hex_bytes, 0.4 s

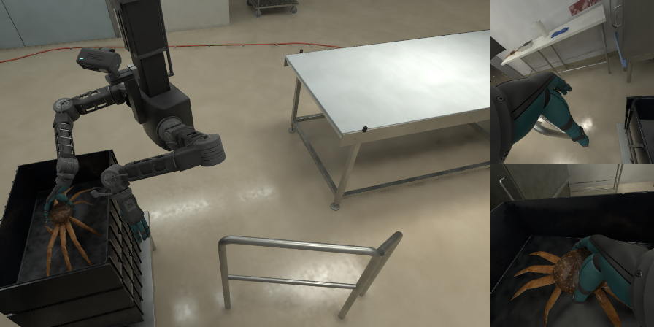R -826 1194 846, 35 76 -55, -94 25 -25, 96, tips -7 6 122, 26 112 120, 1 127 118, -15 115 118. L -425 1040 668, -9 99 -3, -68 -4 73, 96, tips 15 12 123, 21 -106 124, 4 -106 125, -13 -107 122. Base. Camera 2171, 0 71 70, 100 0 0

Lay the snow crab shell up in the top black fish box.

8009008827F97937FC200800800800800800800800800800800800800800800800800800800000800800800800800800800800800800800800800800800
